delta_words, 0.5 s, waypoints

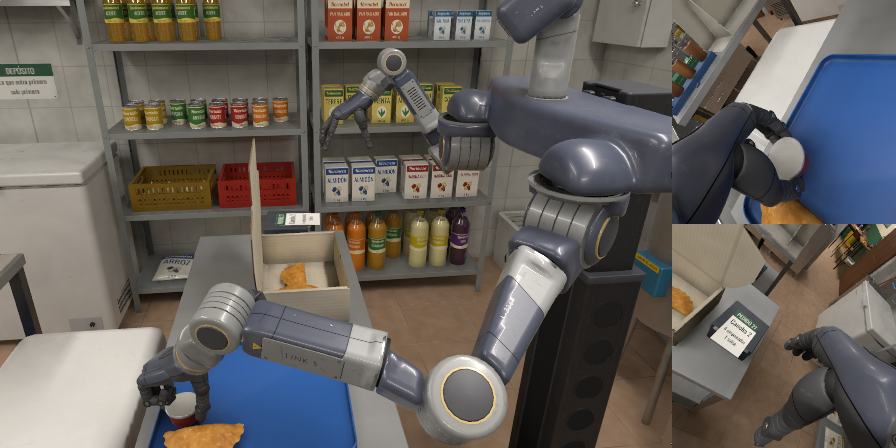R 29 348 1294, 0 100 0, -99 0 -11, 96, tips 15 -12 123, 21 106 124, 4 106 125, -13 107 122, -28 104 102. L -234 569 591, 0 100 0, 88 0 -47, 47, tips 15 -15 124, 24 -76 126, 6 -77 125, -10 -40 66, -21 -39 59. Base. Camera 1496, 0 41 91, 100 0 0

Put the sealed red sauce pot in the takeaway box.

R right 0 tipaway 0t500500500 L right 0 close 19t500491499i499505499m500505499r500500498l501500498 B500500500
